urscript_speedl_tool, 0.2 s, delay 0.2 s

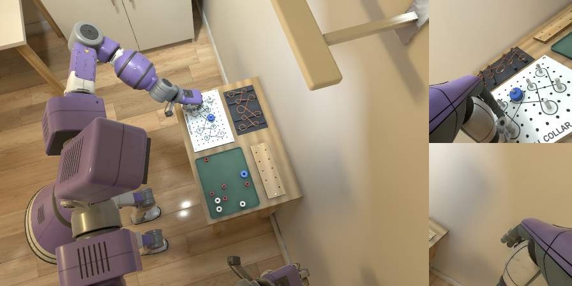R 157 896 -39, 0 100 0, 96 0 27, 96, tips 15 -12 123, 21 106 124, 4 106 125, -13 107 122. L -82 1243 580, 0 100 0, -96 0 -28, 8, tips 15 -30 124, 16 -62 125, 7 -45 63, -10 -42 56. Base. Camera 1298, 0 94 33, 100 0 0

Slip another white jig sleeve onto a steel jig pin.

speedl(in_tool([0.000, 0.000, 0.000, 0.00, 0.00, 0.00]), a=5) # right
rq_move(0) # right
set_thumb([0.000, 0.000, 0.000]) # right
set_index([0.000, 0.000, 0.000]) # right
set_middle([0.000, 0.000, 0.000]) # right
set_ring([0.000, 0.000, 0.000]) # right
speedl(in_tool([-0.001, 0.002, 0.055, 0.00, 0.00, 0.00]), a=5) # left
rq_move(255) # left
set_thumb([0.000, 0.000, 0.000]) # left
set_index([0.000, 0.000, 0.000]) # left
set_middle([0.000, 0.000, 0.000]) # left
set_ring([0.000, 0.000, 0.000]) # left
set_base([0.000, 0.000, 0.00])
